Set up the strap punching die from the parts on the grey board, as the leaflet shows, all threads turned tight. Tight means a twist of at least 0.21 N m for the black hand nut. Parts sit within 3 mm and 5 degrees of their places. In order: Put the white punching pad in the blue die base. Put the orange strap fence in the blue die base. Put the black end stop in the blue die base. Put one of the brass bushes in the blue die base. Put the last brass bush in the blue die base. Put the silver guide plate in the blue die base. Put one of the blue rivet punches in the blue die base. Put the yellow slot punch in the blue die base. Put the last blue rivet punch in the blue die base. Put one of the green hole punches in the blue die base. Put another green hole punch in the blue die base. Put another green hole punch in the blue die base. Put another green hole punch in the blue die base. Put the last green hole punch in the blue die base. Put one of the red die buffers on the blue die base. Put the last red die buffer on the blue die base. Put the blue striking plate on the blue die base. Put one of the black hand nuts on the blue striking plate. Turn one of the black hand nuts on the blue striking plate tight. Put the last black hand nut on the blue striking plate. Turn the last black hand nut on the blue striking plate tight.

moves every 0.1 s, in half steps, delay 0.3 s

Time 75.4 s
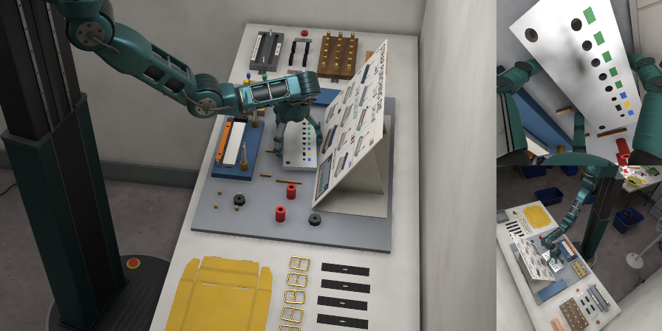C542 R525827640500600499545499411120t500436653i568539652m446531653e468767613

Rt500506500
Rt500505500i499500500
Rt500505500
Rt500505500
hold
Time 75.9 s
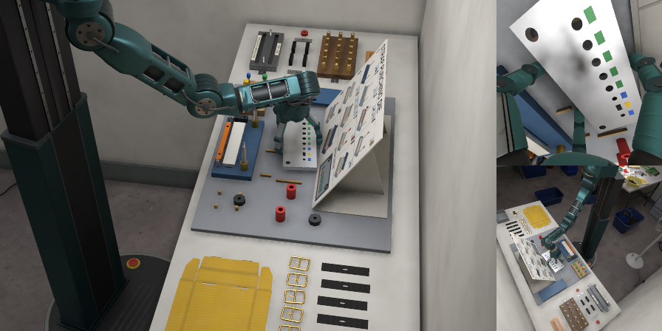C542 R525827640500600499545499411112t500442653i569540652m452528653e468767613

hold
Rt500503500
Rt500503500
hold
Rt500492500i498499501m501500500
Rt500502500i484491504m513492499
Rt500514498i470483504m526485495
Rt500525496i460477501m534480491
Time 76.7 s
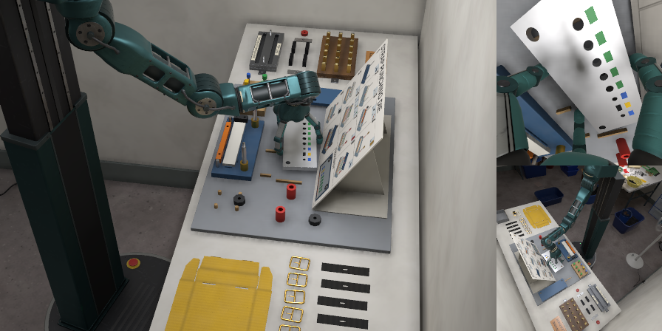C542 R525827641500600499545499411110t500447653i569540652m451528653e468767613

hold
hold
Rm524486493
Rt500512498
hold
